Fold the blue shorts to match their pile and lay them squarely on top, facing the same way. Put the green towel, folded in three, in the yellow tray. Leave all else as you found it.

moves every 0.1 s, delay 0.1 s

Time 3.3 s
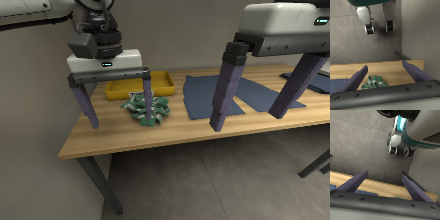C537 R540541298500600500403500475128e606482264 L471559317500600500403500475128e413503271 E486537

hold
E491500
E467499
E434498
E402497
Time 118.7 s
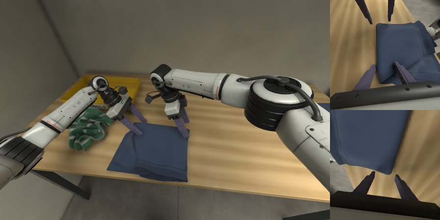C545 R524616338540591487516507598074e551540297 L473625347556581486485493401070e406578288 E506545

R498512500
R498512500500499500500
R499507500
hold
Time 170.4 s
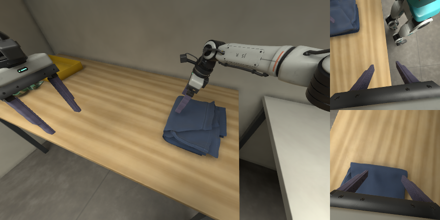C545 R520602369468594511531500595124e574527295 L425573314517598493465500406080e369536266 E506545

R532481491500500500497e528482489
R538485489
R541488488
R536493489499500500496
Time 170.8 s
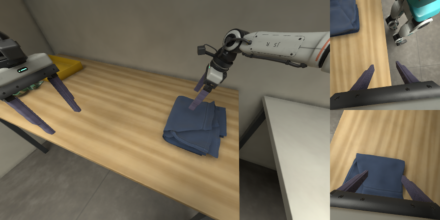C545 R533594365468594512532499595124e587520290 L425573314517598493465500406080e369536266 E506545

R527497492
R515499495
hold
hold
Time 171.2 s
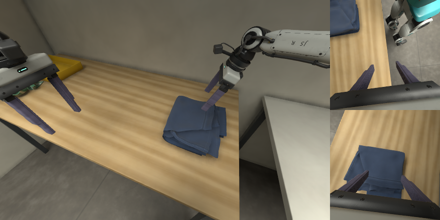C545 R545592361468594511531500595120e596518285 L425573314516598493465500406080e369536266 E506545

hold
R500507501500500500497
R500514502500499500500
R500521503499499499500
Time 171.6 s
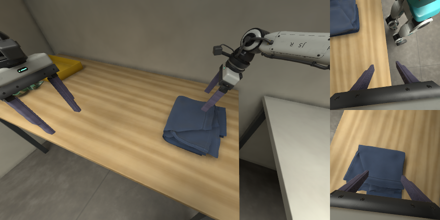C545 R545594362468594511531500595120e596519286 L425573314516598493465500406080e369536266 E506545

R500526504499499498489
R500529505
R500528504500500499500
R500522503500500499500
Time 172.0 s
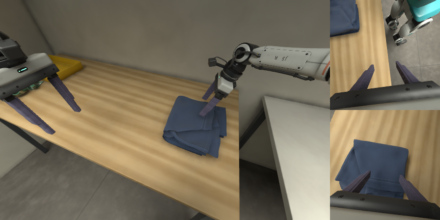C545 R545606363469595509530501595106e593525288 L425573314516598493465500406080e369536266 E506545

R500516503
R500508502
R500502500500500500497
hold
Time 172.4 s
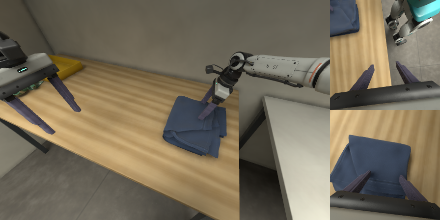C545 R545612364470595509530500595106e591529290 L425573314516598493465500406080e369536266 E506545

R500500500
hold
R500500500
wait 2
R500501500
R500502500
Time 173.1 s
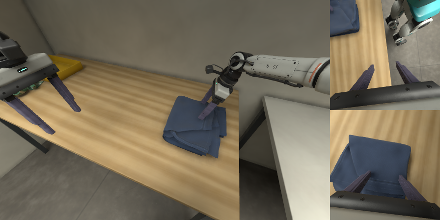C545 R545612364470595509530501595103e591529290 L425573314516598493465500406080e369536266 E506545

R500503500
R500503500
R500503500500499499500
R500503500
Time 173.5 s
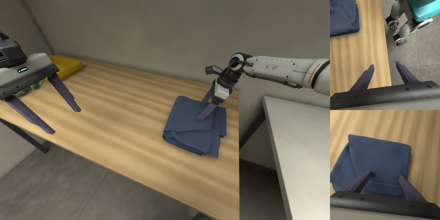C545 R545613364470595509530501595103e591530290 L425573314516598493465500406080e369536266 E506545

R500503500
R500503500
R500504500
R500504500
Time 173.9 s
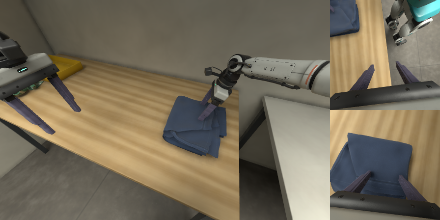C545 R545614364471595509529500596103e591530290 L425573314516598493465500406080e369536266 E506545

R500503500
R500503500
R501503499
R501503500
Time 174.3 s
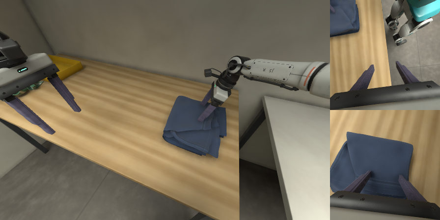C545 R545615364471595509529500596103e590531290 L425573314516598493465500406080e369536266 E506545

R500504500
R500504500
R500503500
hold
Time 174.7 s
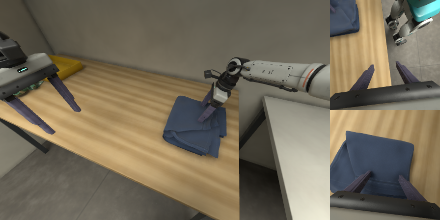C545 R545617364471595509529500596103e591532291 L425573314516598493465500406080e369536266 E506545

R500500500
hold
hold
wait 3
R504501499
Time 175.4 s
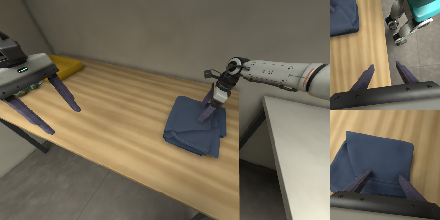C545 R545616364471595509529500596103e590532291 L425573314516598493465500406080e369536266 E506545

R508501498501500500500
R510501497
R510501497
R509501497
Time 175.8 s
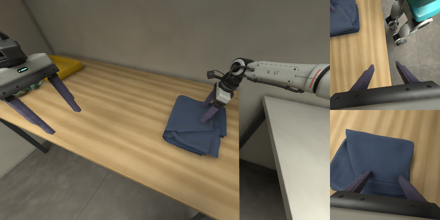C545 R548616363470595510529499596103e593531289 L425573314516598493465500406080e369536266 E506545

R509502497
R510502497
R510502497
R510501497
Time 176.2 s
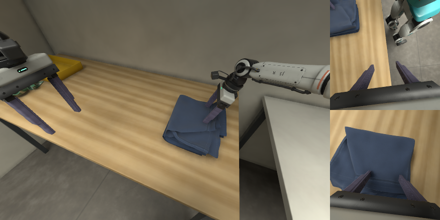C545 R551616362470595510529499596103e596531288 L425573314516598493465500406080e369536266 E506545

R510501497500501500500
R507502498
hold
hold
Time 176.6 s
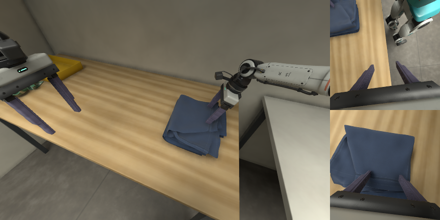C545 R554616361470595510530499595103e598531286 L425573314516598493465500406080e370536266 E506545

hold
R502493500499499499500
R502484500
R501475500500499499500
R502469498500497498497
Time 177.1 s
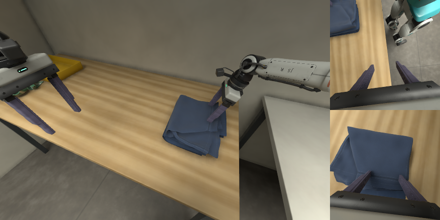C545 R555613361471595509530500595103e598529286 L425573314516598493465500406080e369536265 E506545

R505468496499492497500
R507471494499488496496
R509473490500486495500
R512474486500486494497
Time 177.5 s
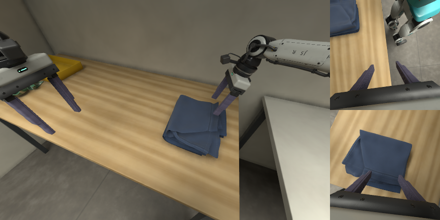C545 R557600360474596506519499598099e598523285 L425573314516598493465500406080e369536266 E506545

R516476481500486494500
R518477478499486495500e511482487
R522479475499486495500
R524480472499486495495
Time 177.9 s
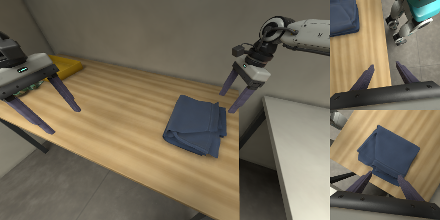C545 R565587350482598501495498600096e602515281 L425573314516598493465500406080e369536266 E506545

R526482468499486495500
R527484467499487495500
R523489471499489495500
R517494479499492497500
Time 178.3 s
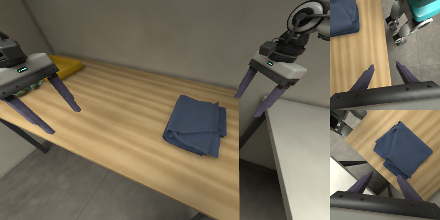C545 R575580338489599498476499597091e612510271 L425573314517598493465500406080e369536266 E506545

R509497489499496498500
R503499496
hold
hold
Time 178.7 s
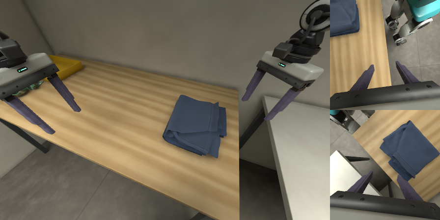C545 R579579332493600497469501595091e616510266 L425573314516598493465500406080e369536266 E506545

L511500502
L524501504
L537502508
L546503510500499499500
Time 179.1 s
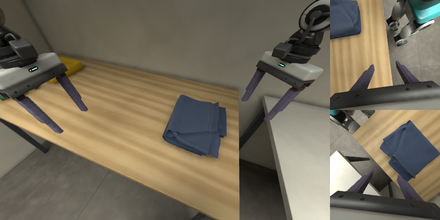C545 R579579332493600497469501595091e615510266 L430574315516598493465500406080e371536269 E506545

L549504511
L548506511500499499503
L547507511
L546508512e528500527
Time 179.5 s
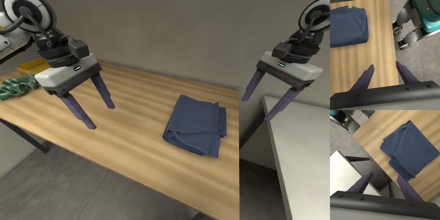C545 R579579332493600497469501595091e615510266 L451575320517598493466499406080e382537284 E506545

L544509513500499499500
L543510513
L542512513
L542513514501499498500
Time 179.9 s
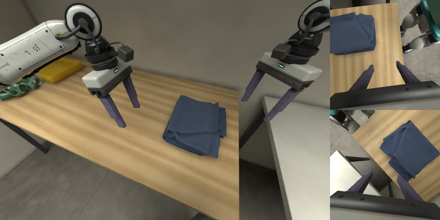C545 R579579332493600497469501595091e615510266 L473581326517598493467499406083e396538296 E506545

L541513514
L539513514
L538515515500499499500
L538516515
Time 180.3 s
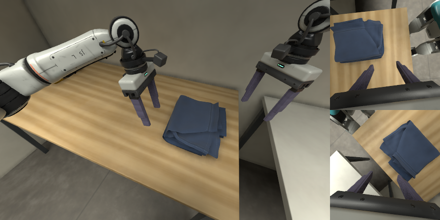C545 R579579332493600497469501595091e615510266 L491587332519598493468499405083e411540304 E506545

L536518515
L535521516
L533526517
L531528517
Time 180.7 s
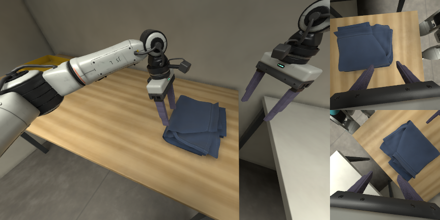C545 R579579332493600497469501595091e615510266 L505594338519598492468499405083e427543308 E506545

L524525514
L517519510
L508510506
hold
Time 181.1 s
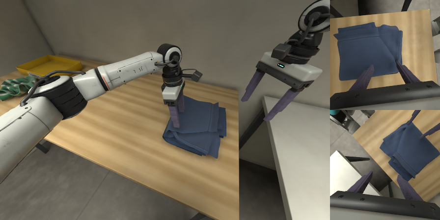C545 R579579332493600497469501595091e615510266 L516605344519598493468499405083e440546309 E506545

hold
hold
L500500500
L500502500
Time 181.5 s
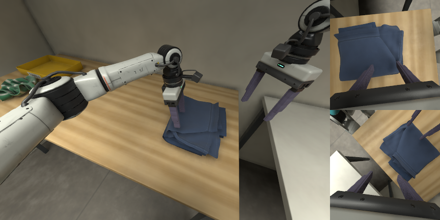C545 R579579332493600497469501595091e615510266 L516605344520598493468500405083e440546308 E506545

L500505500
L500506500
L500506500
L499505500
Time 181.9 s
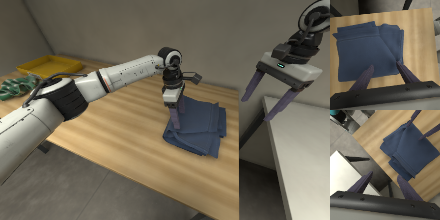C545 R579579332493600497469501595091e615510266 L517607344520598493468500405083e440547308 E506545

L499505501
L499505501
L499506500
L499506500
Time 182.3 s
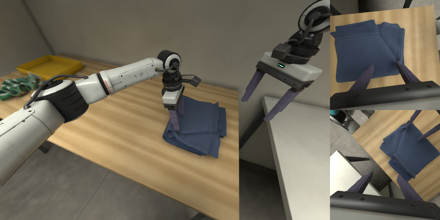C545 R579579332493600497469501595091e615510266 L516610345520598493468500405083e440548308 E506545

L499506501
L499505501
L499505500
L498505500501499500500
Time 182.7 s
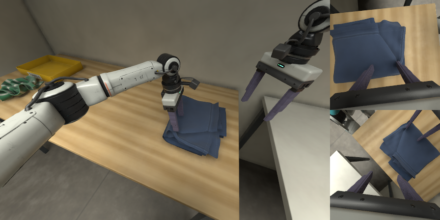C545 R579579332493600497469501595091e615510266 L516612345520598493468500405083e440550308 E506545

L498505500
L498505501
L498506501
L498506501
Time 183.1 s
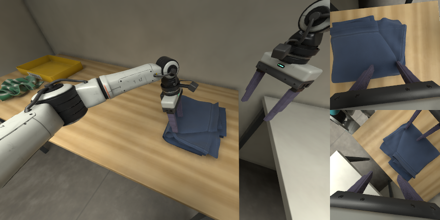C545 R579579332493600497469501595091e615510266 L515614345520598494469501405083e439551308 E506545

L498506501
L497506501
L496506500
L497506500
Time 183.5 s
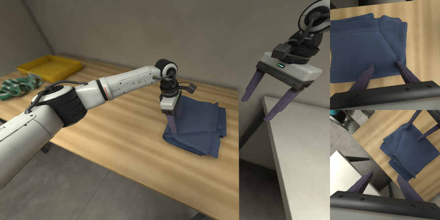C545 R579579332493600497469501595091e615510266 L514616345520598494469501405083e438552308 E506545

hold
L500500500
hold
hold
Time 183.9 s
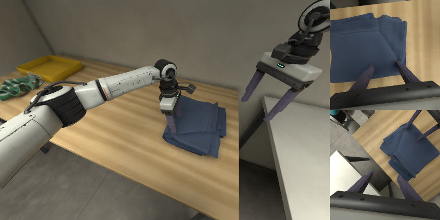C545 R579579332493600497469501595091e615510266 L514616346520598495469501405083e438552308 E506545

hold
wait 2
L500491499499500500500
L499480499499501500500
L497470500499502500500
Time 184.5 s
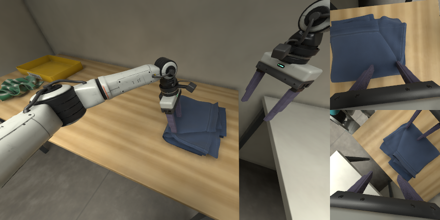C545 R579579332493600497469501595091e615510266 L514614345520598494469500405083e438551308 E506545

L495465500499503501500
L488467496500504502500
L479471491501506502500
L469474487501507501500
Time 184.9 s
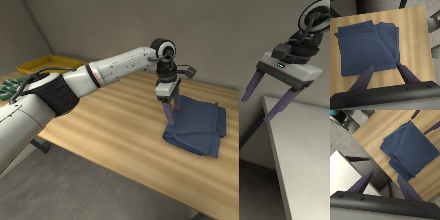C545 R579579332493600497469501595091e615510266 L509600344518598493464500407083e436544309 E506545

L462476483500508502497
L457479481500508502497
L455481480500507502500
L454484481500507502500
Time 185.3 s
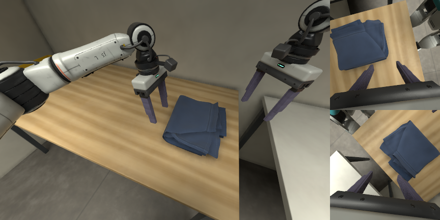C545 R579579332493600497469501595091e615510266 L492589337515599493453501411083e420540307 E506545

L455486483500508503500
L458487485500509503500
L459487486501511503496e468487484
L459489487501513503500e468485481
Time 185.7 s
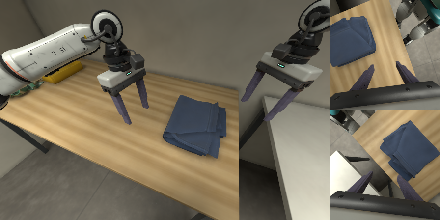C545 R579579332493600497469501595091e615510266 L473583330511599493443501418076e404538301 E506545

L459489488502513503500e470488480
L458490488502512503500e470488477
L458490488501512503497e472488476
L457491489501513502500
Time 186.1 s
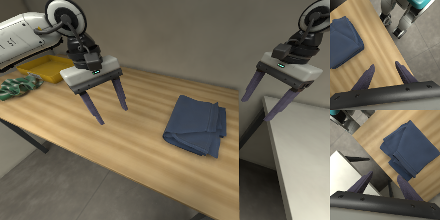C545 R579579332493600497469501595091e615510266 L455578324506600496428501431073e390532291 E506545

L457493490502513502500
L456494491502512503500
L457495491502511503497
L464497492502509503500
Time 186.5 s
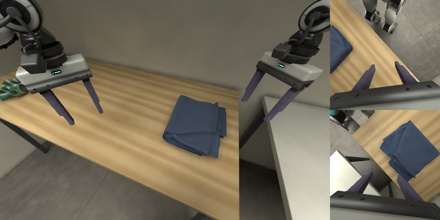C545 R579579332493600497469501595091e615510266 L435575320502600498416501446070e378531279 E506545

L474499495501507502500
L487500498500504501500
hold
L500500500
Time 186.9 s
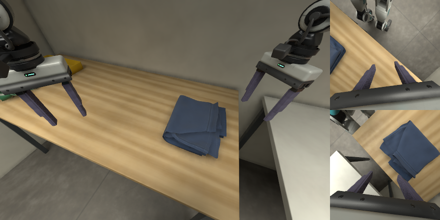C545 R579579332493600497469501595091e615510266 L426574318501600500411500454070e372532271 E506545

hold
B500500501
B497500508
B493500521
B488500536
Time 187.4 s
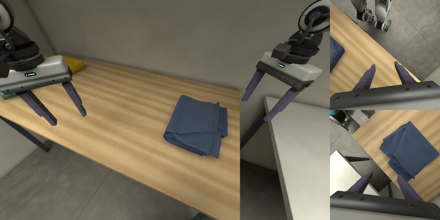C545 R579579332493600497469501595091e615510266 L426574318500600499411500454070e372532271 E506545

R498499500 L499500499 B483499549
L499500499 B479499559
B477499566
L499500499 B476498570
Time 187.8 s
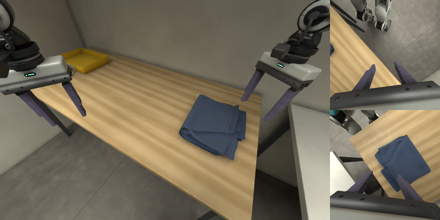C545 R579579333493600496469501595091e617510265 L426574318500600499411500454070e374532276 E506545

R499500500 B476498570
R500500500 B477498567
B480499561
B483499552
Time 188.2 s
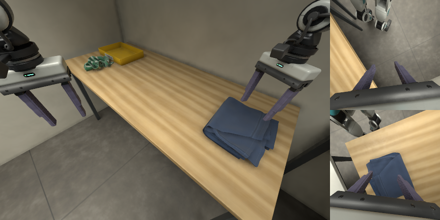C545 R579579333493600496469501595091e616510265 L426575318500600500411500454070e374532275 E506545

B487500540
R501501500 B491500526
R502501500 L501500501 B496500511
L502500501 B500500506
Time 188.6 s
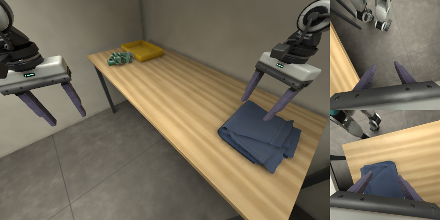C545 R579579333493600497469501595091e615510267 L426575318501600500411500454070e372532271 E506545

R502500500 B501500514
B500500526
R498499500 B500500538
B500500548
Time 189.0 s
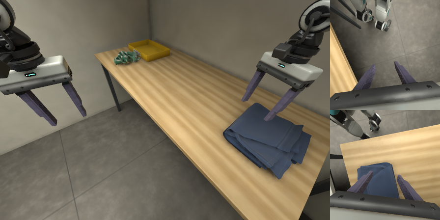C545 R579579332493600497469501595091e616510265 L426574318500600499411500454070e373532273 E506545

R499501501 L499500500 B500500557
B499500564
R499499500 B499500569
R499499500 B500500573
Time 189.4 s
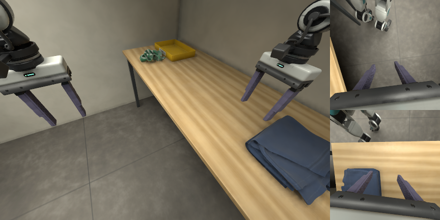C545 R579579333493600496469501595091e617510263 L426574318500600500411500454070e374532274 E506545

L500500500 B500500576
B500500576
B500500575
B500500572
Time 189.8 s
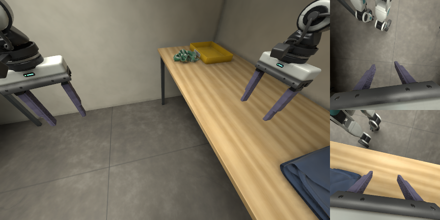C545 R579579333493600496469501595091e617510263 L426574318500600500411500454070e374532274 E506545

B500500568
B500500561
B500500553
B500500544
